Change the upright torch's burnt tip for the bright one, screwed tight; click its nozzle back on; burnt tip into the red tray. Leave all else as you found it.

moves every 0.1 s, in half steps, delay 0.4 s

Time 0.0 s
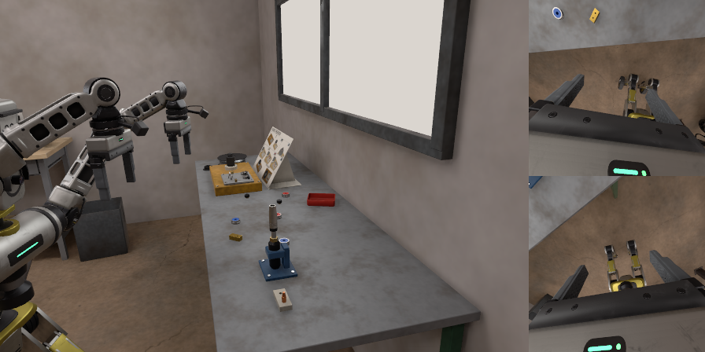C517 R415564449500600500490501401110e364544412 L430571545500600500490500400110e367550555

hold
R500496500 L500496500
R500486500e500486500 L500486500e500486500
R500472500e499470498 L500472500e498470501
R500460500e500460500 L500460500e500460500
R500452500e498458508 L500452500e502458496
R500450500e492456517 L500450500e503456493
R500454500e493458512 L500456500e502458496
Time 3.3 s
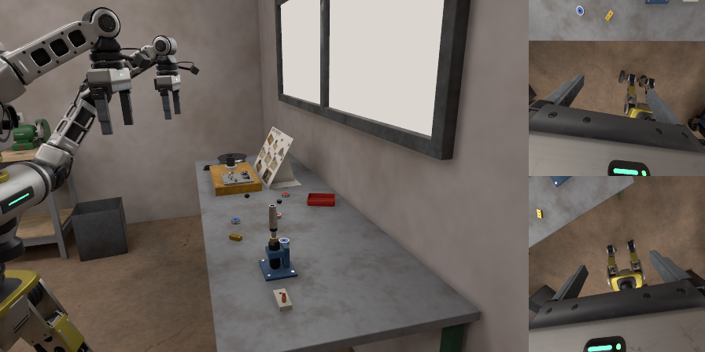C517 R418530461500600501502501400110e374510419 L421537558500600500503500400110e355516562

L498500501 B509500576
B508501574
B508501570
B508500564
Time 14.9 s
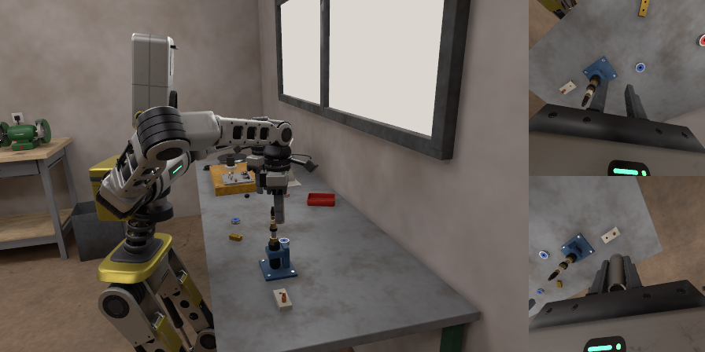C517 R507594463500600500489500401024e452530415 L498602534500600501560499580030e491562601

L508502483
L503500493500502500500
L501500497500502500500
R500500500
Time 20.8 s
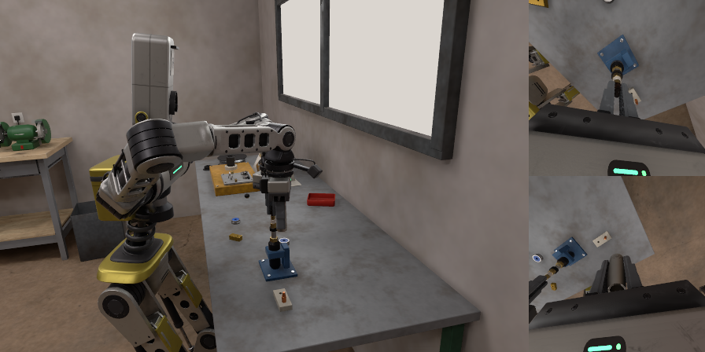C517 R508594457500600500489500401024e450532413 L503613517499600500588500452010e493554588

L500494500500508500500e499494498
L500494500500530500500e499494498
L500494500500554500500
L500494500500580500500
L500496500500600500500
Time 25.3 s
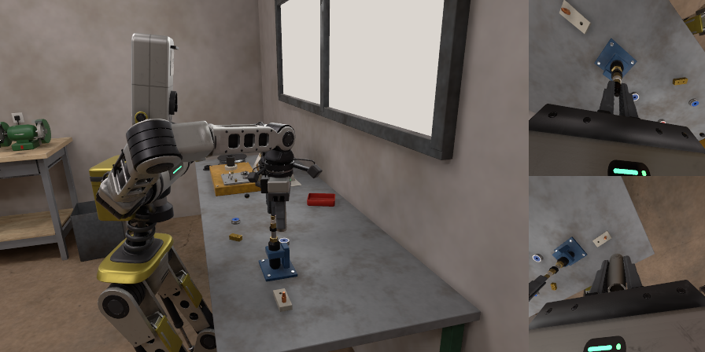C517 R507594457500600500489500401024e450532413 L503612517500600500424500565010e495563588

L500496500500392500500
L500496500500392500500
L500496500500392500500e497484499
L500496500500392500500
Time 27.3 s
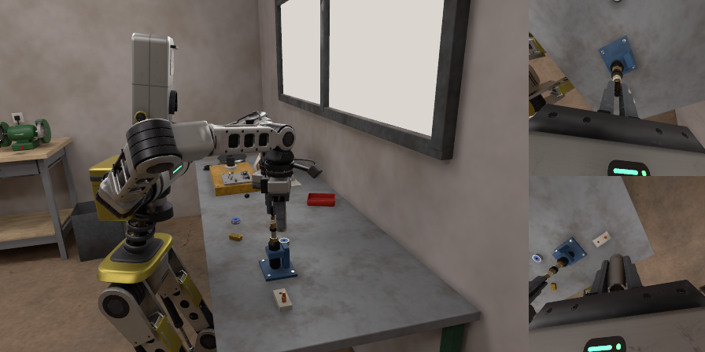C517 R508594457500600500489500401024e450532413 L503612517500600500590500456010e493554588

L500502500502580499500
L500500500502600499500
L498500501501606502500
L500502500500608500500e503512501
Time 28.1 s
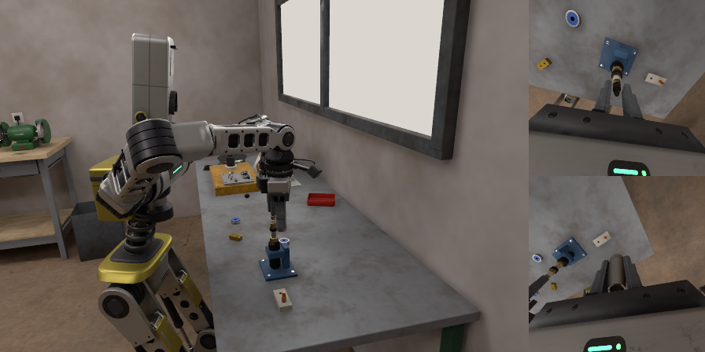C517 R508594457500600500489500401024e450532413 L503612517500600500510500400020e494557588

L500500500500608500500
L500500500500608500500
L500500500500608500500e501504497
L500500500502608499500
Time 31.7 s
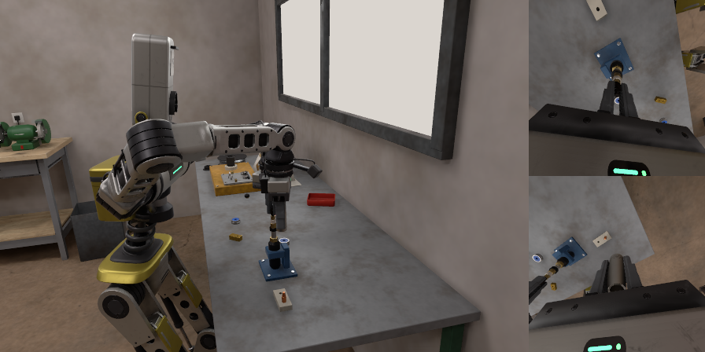C517 R508594457500600500489500401024e450532413 L503612517500600500404500529010e495563588

L500496500500392500500e497484499
L500496500500392500500
L500494500500392500500
L500494500500392500500
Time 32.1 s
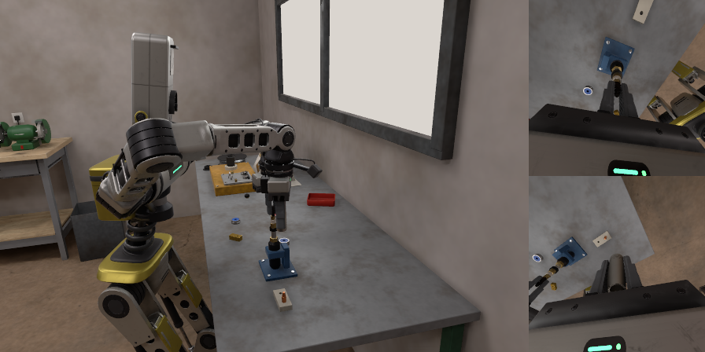C517 R508594457500600500489500401024e450532413 L503612517500600500414500449010e494561588

L500494500500392500500e496480498
L500494500500392500500
L500494500500392500500
L500494500500392500500
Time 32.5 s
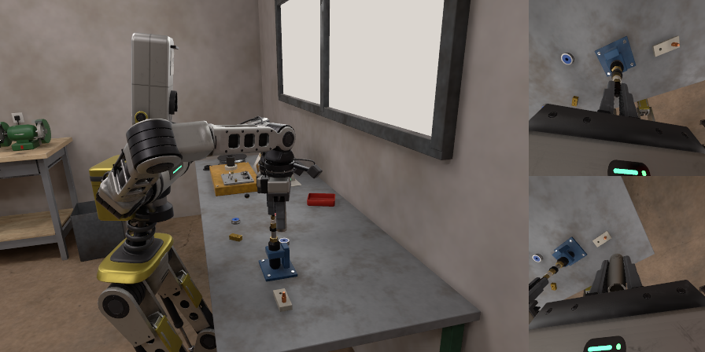C517 R508594457500600500489500401024e450532413 L503612517500600500480500402010e494558588

L500494500500392500500e496482501
L500494500500400500500
L500494500500438500500
L500494500500478500500
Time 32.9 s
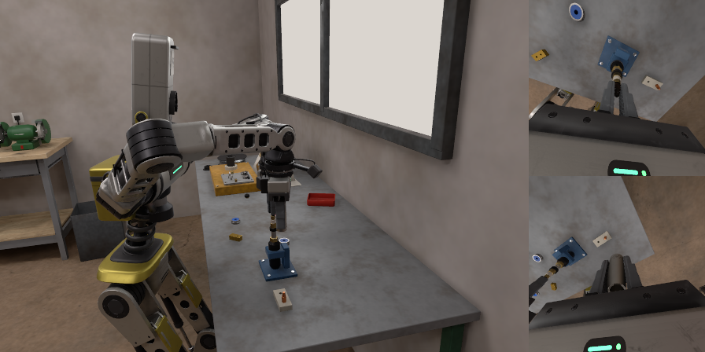C517 R508594457500600500489500401024e450532413 L503612517500600500559500419010e493555588

hold
hold
L500496500500504500510
L500498500500510500500
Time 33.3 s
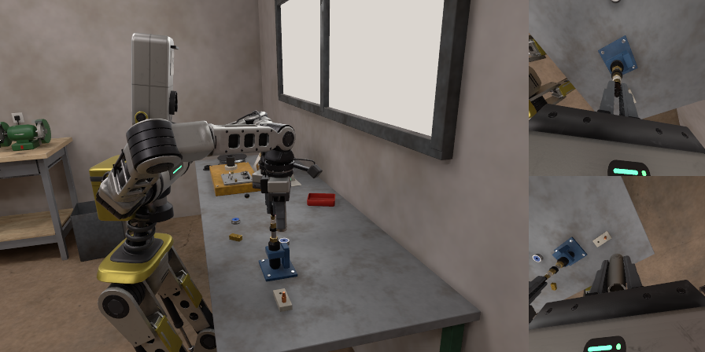C517 R508594457500600500489500401024e450532413 L503612517500600500590500456010e493553588

L498500501500530500500
L498502501500554500500
L500502500500578500500e502506499
L500502500500598500500
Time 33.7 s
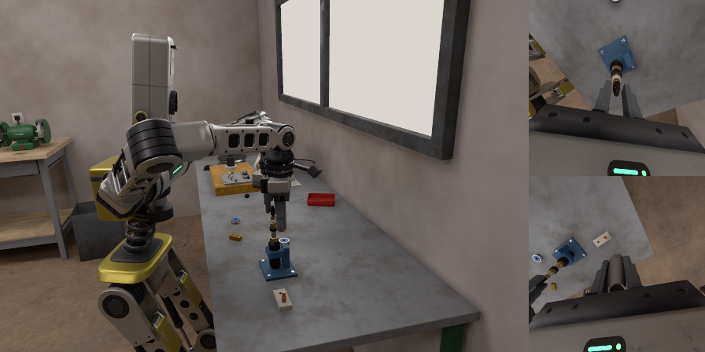C517 R507594457500600500489500401024e450532413 L503611517500600500589500454020e493553588

L500502500500606500500
L499502503502608499500
L500500500502608499500e503512501
L500500500500608500500
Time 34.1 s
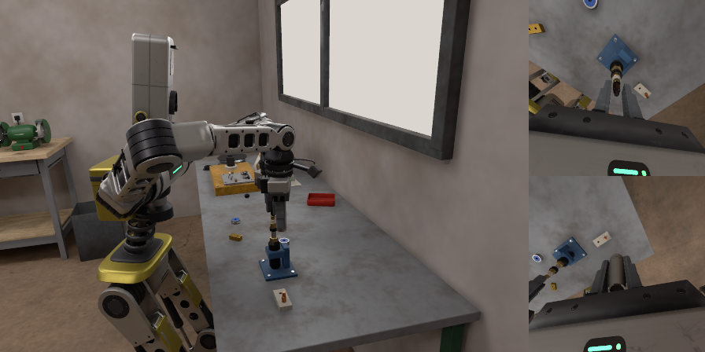C517 R507594457500600500489500401024e450532413 L503612517500600499549499413020e493555589

L500500500501608502500e502508499
L500500500500608500500
L500500500500608500500
L498500501502608499500e502508499
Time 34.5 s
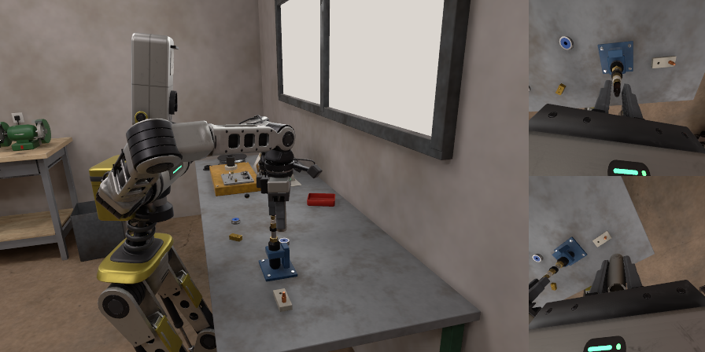C517 R507594457500600500489500401024e450532413 L503612517500600500469500405020e494558589

L500500500500608500500
L500500500500608500500
L500502500500608500500e502508499
L500500500500608500500
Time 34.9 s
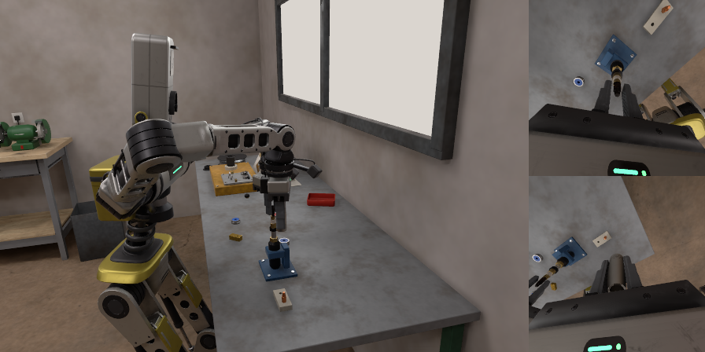C517 R507594457500600500489500401024e450532413 L503612517500600500409500459020e494561588

L500500500500608500500
L500500500500608500500e500504500
L500500500500608500500
L500500500500608500500
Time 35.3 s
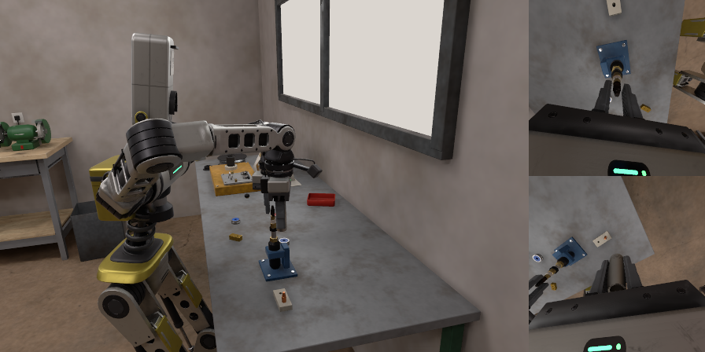C517 R507594457500600500489500401024e450532413 L503612517500600500408500540020e495563588

L500500500500608500500
L500500500499608498500e500502500
L500500500499608498500
L500500500500606500500
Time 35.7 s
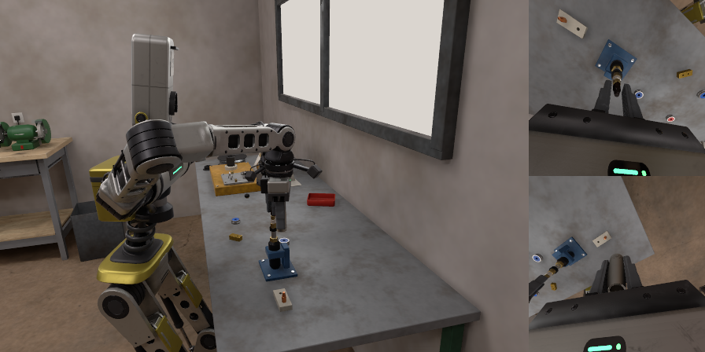C517 R507594457500600500489500401024e450532413 L503612517500600500468500595020e495565588

L500502500500606500500
L500500500500600500500e500500500
L500500500500562500500
L500500500500522500480
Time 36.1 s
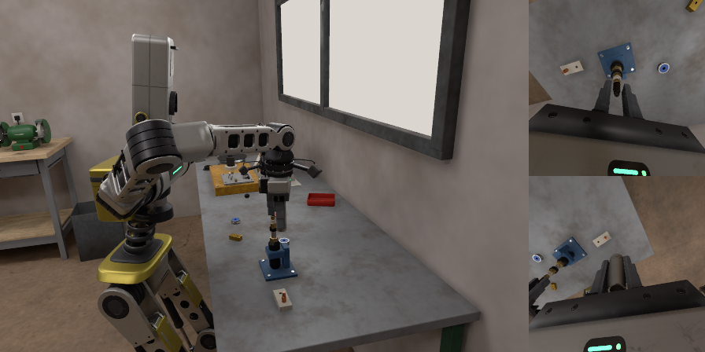C517 R507594457500600500489500401024e450532413 L503612517500600500548500588020e495566588

L500500500500502500500
L500500500500490500500
L500500500500470500500
L500498500500446500500
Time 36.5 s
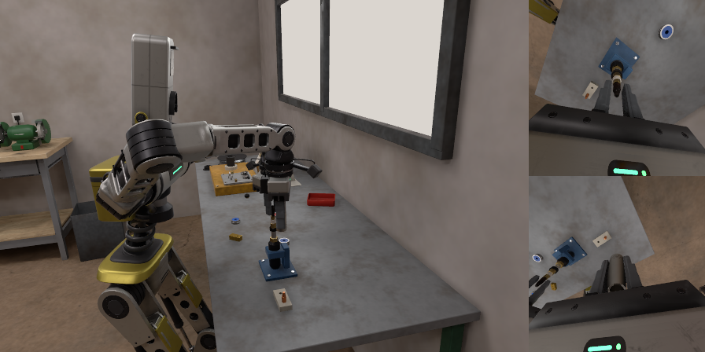C517 R507594457500600500489500401024e450532413 L503612517500600500583500555011e495566588

L500498500500420500500
L500498500500402500500
L500498500500394500500
L500498500500392500500e498486501
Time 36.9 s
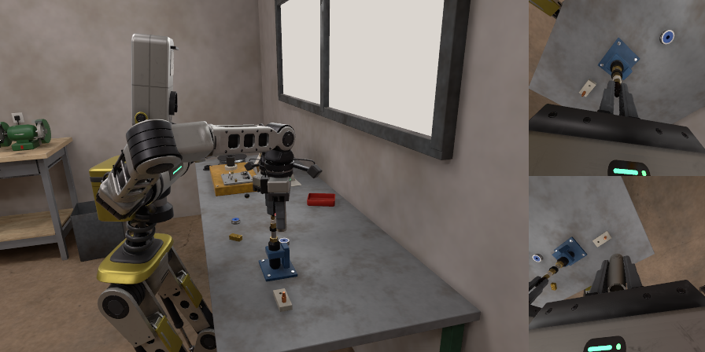C517 R507594457500600500489500401024e450532413 L503612517500600500573500568010e495566588

L500498500500392500500
L500498500500392500500
L500498500500392500500
L500498500500392500500e498486501
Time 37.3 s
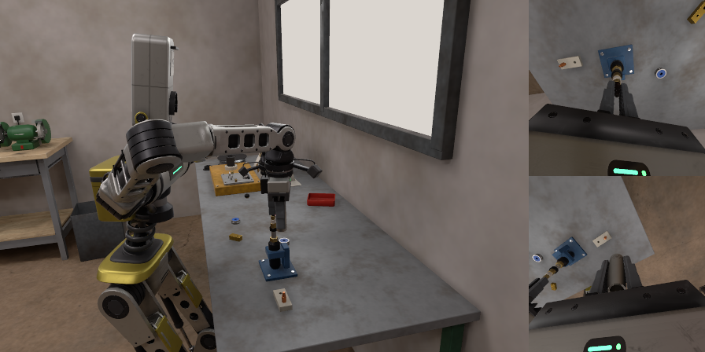C517 R508594457500600500489500401024e450532413 L503612517500600500497500600010e495565588

L500496500500392500500
L500496500500392500500
L500496500500392500500
L500496500500392500500
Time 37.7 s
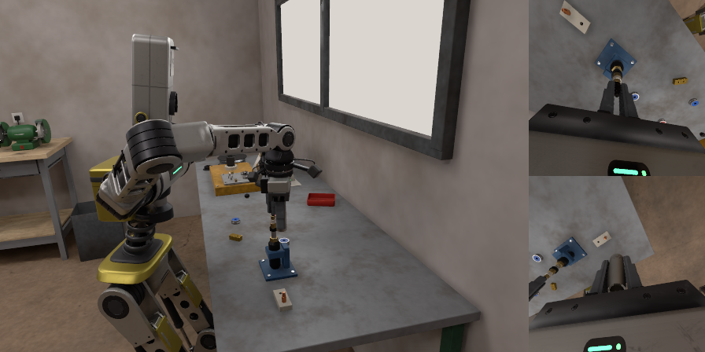C517 R508594457500600500489500401024e450532413 L503612517500600500424500565010e495563588

L500496500500392500500e497482499
L500496500500392500500
L500496500500392500500
L500496500500392500500
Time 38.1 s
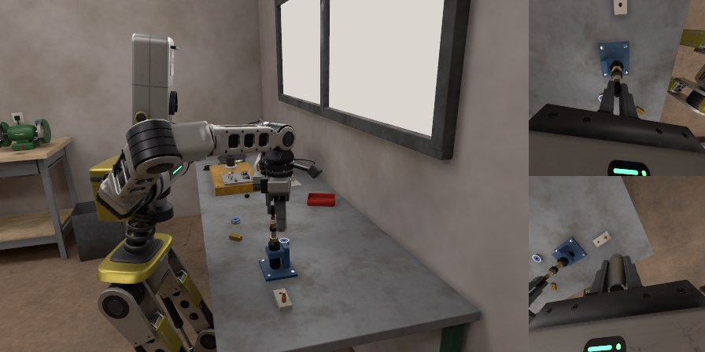C517 R508594457500600500489500401024e450532413 L503612517500600500401500488010e495562588

L500494500500392500500
L500494500500392500500e497482499
L500494500500392500500
L500494500500392500500
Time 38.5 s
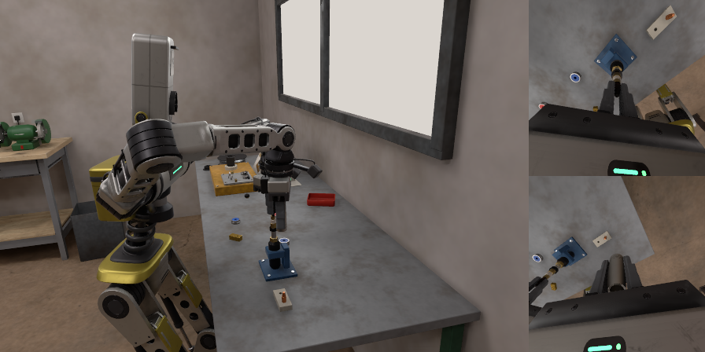C517 R508594457500600500489500401024e450532413 L503612517500600500442500418010e494559588

L500494500500392500500
L500494500500392500500e494478499
L500494500500392500500
L500494500500400500500
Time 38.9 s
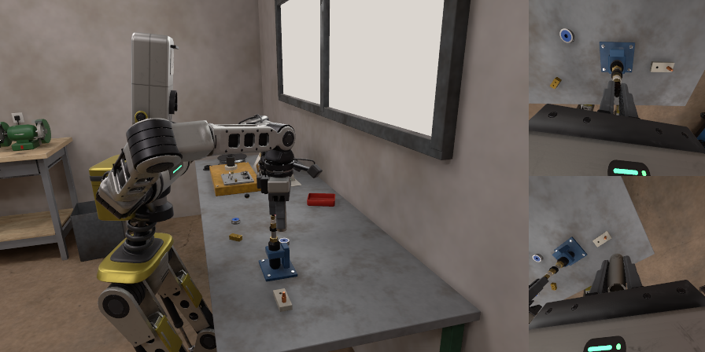C517 R508594457500600500489500401024e450532413 L503612517500600500521500402010e494556588

L500494500500438500500
L500494500500478500500
hold
hold
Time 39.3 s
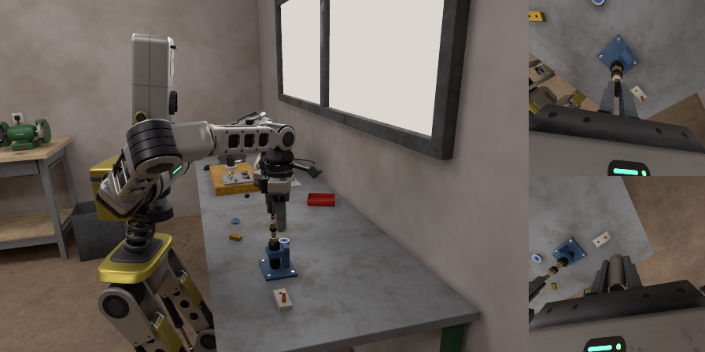C517 R508594457500600500489500401024e450532413 L503612517500600500585500448010e493553588

L500496500500502500510
L500498500500508500500
L500498500500530500500
L498502501500554500500
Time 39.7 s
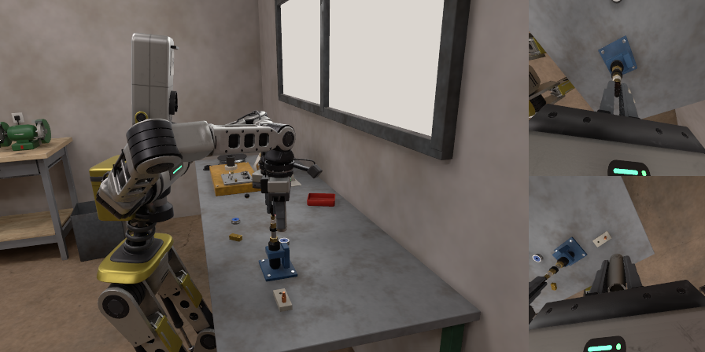C517 R508594457500600500489500401024e450532413 L503612517500600500590500456010e493553588

L498502501500580500500
L498502501500600500500e502508499
L500502500502606499500
L500500500502608499500
